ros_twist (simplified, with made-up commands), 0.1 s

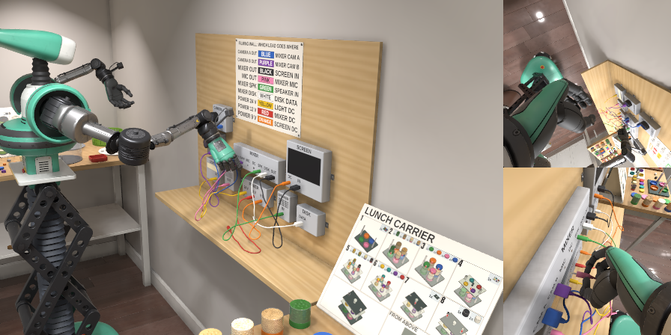R 582 -374 216, 48 20 -85, -4 -97 -25, 1, tips 17 35 106, 22 56 108, 6 46 62, -10 44 56, -23 42 51. L 406 253 408, 35 -91 -21, -10 -25 96, 20, tips 15 -29 124, 21 -64 125, 4 -65 125, -12 -65 122, -28 -67 109. Base. Camera -301 -1935 737, 50 82 -28, 85 -52 1

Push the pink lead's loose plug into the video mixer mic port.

right_twist: {linear: {x: 0.014, y: -0.008, z: -0.003}, angular: {x: 0.07, y: 0.12, z: -0.07}}
right_gripper: {position: 0.000}
right_thumb: {thumb_x: 0.000, thumb_y: 0.000, thumb_z: 0.000}
right_index: {index_x: 0.000, index_y: 0.000, index_z: 0.000}
right_middle: {middle_x: 0.000, middle_y: 0.000, middle_z: 0.000}
right_ring: {ring_x: 0.000, ring_y: 0.000, ring_z: 0.000}
right_little: {little_x: 0.000, little_y: 0.000, little_z: 0.000}
left_twist: {linear: {x: 0.000, y: 0.000, z: 0.000}, angular: {x: 0.00, y: 0.00, z: 0.00}}
left_gripper: {position: 0.020}
left_thumb: {thumb_x: 0.000, thumb_y: 0.000, thumb_z: 0.000}
left_index: {index_x: 0.000, index_y: 0.000, index_z: 0.000}
left_middle: {middle_x: 0.000, middle_y: 0.000, middle_z: 0.000}
left_ring: {ring_x: 0.000, ring_y: 0.000, ring_z: 0.000}
left_little: {little_x: 0.000, little_y: 0.000, little_z: 0.000}
cmd_vel: {linear: {x: 0.000, y: 0.000}, angular: {z: 0.00}}
